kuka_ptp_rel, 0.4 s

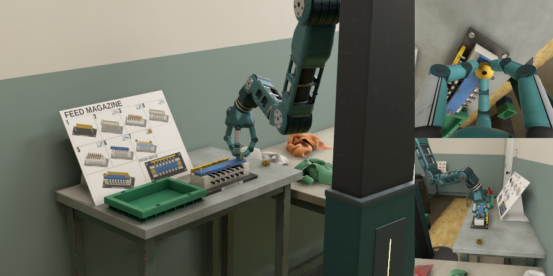R joints 21 16 90 20 -72 149, 515 -127 82, 0 0 -100, -99 -17 0, 22, tips 0 -19 151, 17 10 152, -17 10 152. Torso joints 836. Base. Camera -1051 1246 707, 76 -60 -27, -62 -78 0

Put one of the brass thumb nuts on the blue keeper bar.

PTP_REL {A1 -0.04, A2 -0.01, A3 -0.13, A4 -0.01, A5 0.13, A6 -0.02}
GRIP(26.6)
SET_thumb({thumb_x 0.0, thumb_y -16.4, thumb_z 7.4})
SET_index({index_x 22.2, index_y 10.7, index_z 11.5})
SET_middle({middle_x -21.9, middle_y 12.5, middle_z 12.4})
